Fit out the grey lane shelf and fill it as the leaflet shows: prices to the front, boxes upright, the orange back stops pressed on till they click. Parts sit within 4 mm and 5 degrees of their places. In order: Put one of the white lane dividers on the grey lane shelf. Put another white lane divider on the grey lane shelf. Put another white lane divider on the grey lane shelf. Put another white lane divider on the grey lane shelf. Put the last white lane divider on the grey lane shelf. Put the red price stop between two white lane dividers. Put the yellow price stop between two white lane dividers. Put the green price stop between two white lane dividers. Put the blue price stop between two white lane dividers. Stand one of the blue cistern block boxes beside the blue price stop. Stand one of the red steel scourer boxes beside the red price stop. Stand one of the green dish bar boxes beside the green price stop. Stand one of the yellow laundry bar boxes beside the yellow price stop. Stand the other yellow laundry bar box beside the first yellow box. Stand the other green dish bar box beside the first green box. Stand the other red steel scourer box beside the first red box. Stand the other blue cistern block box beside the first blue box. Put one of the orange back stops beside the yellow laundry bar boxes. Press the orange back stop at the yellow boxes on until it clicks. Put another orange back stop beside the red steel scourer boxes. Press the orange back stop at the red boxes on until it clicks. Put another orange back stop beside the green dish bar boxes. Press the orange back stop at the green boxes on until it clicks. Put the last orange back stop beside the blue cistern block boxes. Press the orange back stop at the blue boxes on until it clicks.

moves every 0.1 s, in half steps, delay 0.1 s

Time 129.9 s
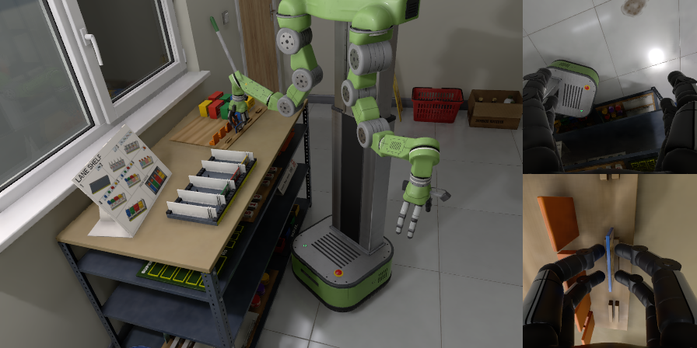C534 R449726713488599506588514455008t518488647i518512647m482512647r482487646e516681665 L601714491500600500435500424126t518574647i518426647m482426647r482574647e584672563

Rt500505500i500495500m500495500r500504500
Rt500505500i500495500m500495500r500504500
Rt501500500i500497500m500495500r500505500
Ri500500499m500500499r500505500
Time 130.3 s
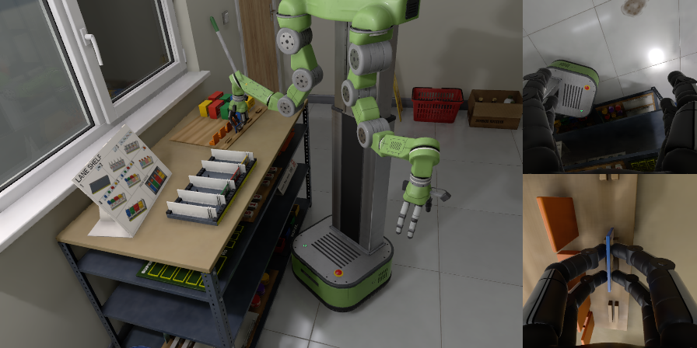C534 R449726713487599507588514455001t518492647i518509647m482508647r482491647e517681664 L601714491500600500435500424126t518574647i518426647m482426647r482574647e584672563

Rt500505498i500494497m500494497r500504498
Rt500512495i500485493m500486493r500512494
Rt500517492i500478489m500477488r500519489
Rt500517491i500476487m500476487r500521488
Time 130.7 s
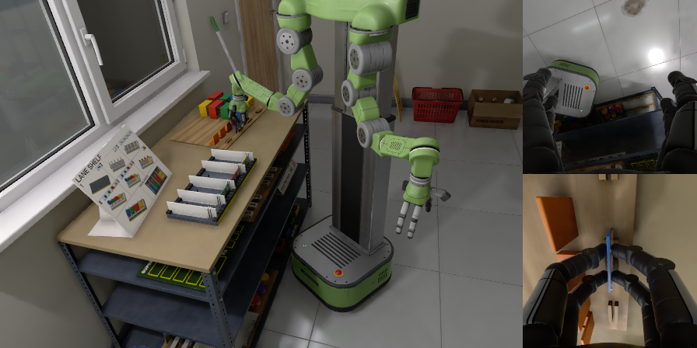C534 R449726713488599507588514455000t519493647i518508647m482508647r482493646e517681664 L601714491500600500435500424126t518574647i518426647m482426647r482574647e584672563

hold
R500482500r500520489
R498460500
R493432495
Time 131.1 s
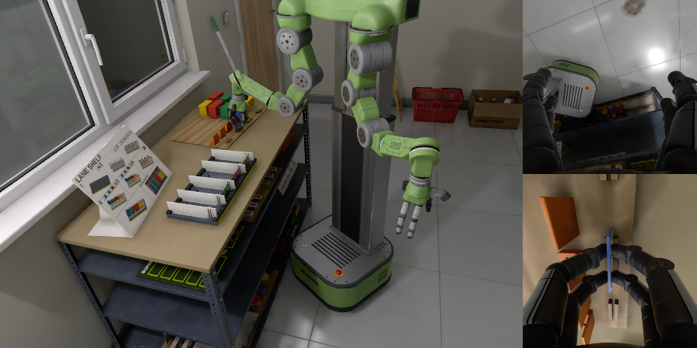C534 R449724713488599507588514455000t519493646i518507646m482507646r482493646e516681664 L601714491500600500435500424126t518574647i518426647m482426647r482574647e584672563

R485414484
R461422455500500498500
R436444427497498496500
R422472409
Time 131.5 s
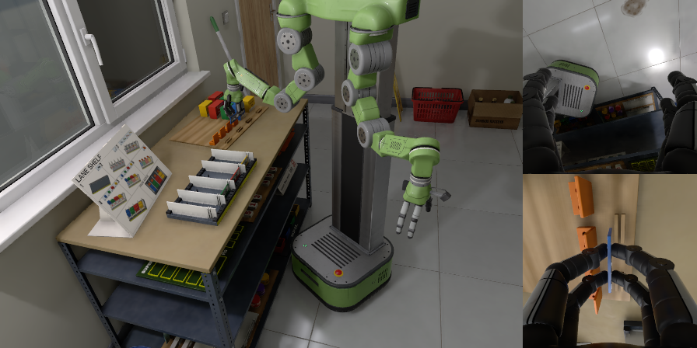C534 R443708707488599507588514455000t519494646i518507646m482507646r482493646e513676666 L601714491500600500435500424126t518574647i518426647m482426647r482574647e584672563

R420488401498496498500
R429498391497496496500
R440498386e468480478 Le500502500
R456498379498498498500
